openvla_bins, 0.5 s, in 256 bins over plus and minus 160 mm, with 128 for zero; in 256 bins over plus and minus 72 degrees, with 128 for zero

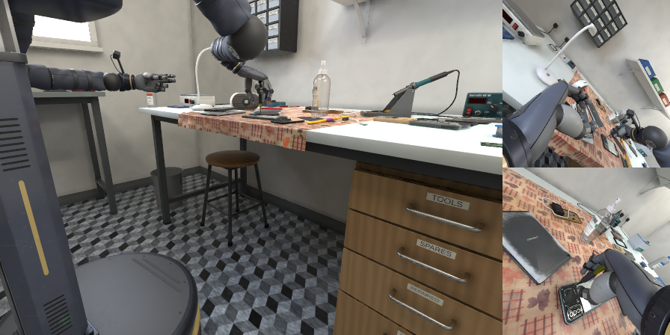R 32 -245 946, 17 93 34, 97 -21 8, 23, tips 15 28 124, 24 65 125, 6 66 125, -10 41 66, -22 40 59. L -338 -366 1042, 95 9 -31, -33 28 -90, 35, tips 15 -22 124, 24 -72 125, 6 -72 125, -10 -40 66, -22 -39 59. Base. Camera 856, 0 -96 -29

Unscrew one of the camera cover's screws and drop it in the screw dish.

128 128 128 128 128 128 25 128 133 128 128 122 128 128 121 128 128 128 128 128 128 128 128 128 128 128 128 128 92 128 128 128 128 128 128 128 128 128 128 128 128 128 128 128 128 128 128
